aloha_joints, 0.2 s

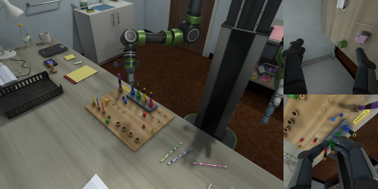R joints 33 0 99 37 -88 109, 450 -387 187, -3 -2 -100, -75 -66 3, 7, tips 0 -12 145, 12 11 146, -12 13 147. L joints 0 -3 132 0 -110 0, 546 222 406, 86 0 -51, -51 0 -86, 126, tips 0 75 145, 12 -74 147, -12 -74 147. Torso joints 777. Base. Camera 1047 142 775, -60 -46 -65, -60 80 -1
[0.005, -0.049, 2.309, 0.001, -1.923, -0.003, 1.00, 0.000, 0.075, 0.145, 0.012, -0.074, 0.147, -0.012, -0.074, 0.147, 0.575, 0.002, 1.733, 0.637, -1.535, 1.896, 0.05, 0.000, -0.012, 0.145, 0.012, 0.011, 0.146, -0.012, 0.013, 0.147, 0.777, 0.000, 0.000, 0.000]

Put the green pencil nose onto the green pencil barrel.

[0.005, -0.048, 2.307, 0.001, -1.923, -0.002, 1.00, 0.000, 0.075, 0.145, 0.012, -0.074, 0.147, -0.012, -0.074, 0.147, 0.636, -0.074, 1.826, 0.651, -1.666, 1.788, 0.00, 0.000, -0.006, 0.143, 0.012, 0.007, 0.144, -0.012, 0.006, 0.145, 0.777, 0.000, 0.000, 0.000]
